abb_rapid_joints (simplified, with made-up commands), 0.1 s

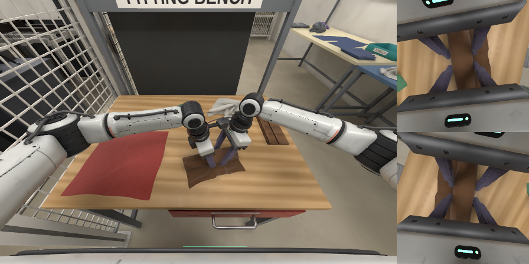R joints 68 35 -78 96 83 -80 -48, 452 -94 877, -7 25 -96, 97 26 0, 68. L joints 73 16 -87 94 73 -74 3, 439 -48 878, 7 -25 -97, -97 -25 0, 67. Torso joints 403. Base. Head 0 49. Camera 148 0 1369, 66 0 -75, 0 -100 0
T_ROB_R: MoveAbsJ [67.6,35.4,-78.0,95.7,83.1,-80.1,-47.8], v10, fine, tool0;
T_ROB_R: g_MoveTo 67.9;
T_ROB_L: MoveAbsJ [72.7,15.7,-87.2,93.7,72.6,-74.2,2.6], v10, fine, tool0;
T_ROB_L: g_MoveTo 67.0;
Set_torso [402.8];
Set_base [0.0,0.0,0.0];
Set_head [0.0,48.7];

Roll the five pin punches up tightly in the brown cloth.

T_ROB_R: MoveAbsJ [67.6,35.2,-78.0,95.3,83.1,-80.1,-48.0], v20, fine, tool0;
T_ROB_R: g_MoveTo 64.9;
T_ROB_L: MoveAbsJ [72.7,15.8,-87.2,93.6,72.8,-74.2,2.3], v10, fine, tool0;
T_ROB_L: g_MoveTo 64.0;
Set_base [-0.1,0.0,0.0];
Set_head [0.0,48.6];
